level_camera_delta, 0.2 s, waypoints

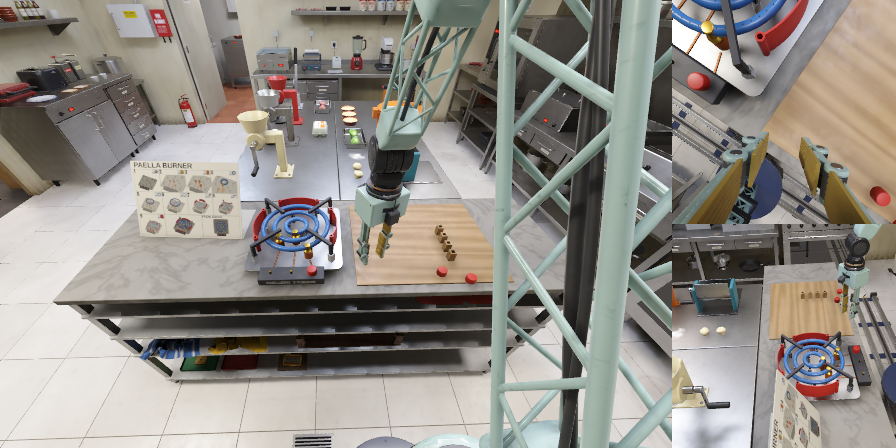R 115 599 531, -2 100 0, 88 2 47, 50. Camera 726, 0 67 75, 100 0 0

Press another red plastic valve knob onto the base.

R560507503500498497500
